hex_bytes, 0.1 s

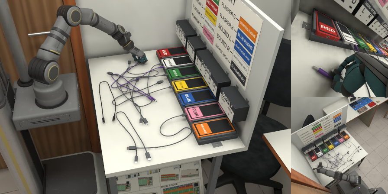R -40 958 1412, 8 99 15, 87 0 -50, 3, tips 15 27 90, 16 48 92, 6 38 53. Base. Camera 1760, -1 65 76, 100 1 0

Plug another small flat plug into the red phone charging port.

800800800800800800FFF800800800800800800800800800800800800
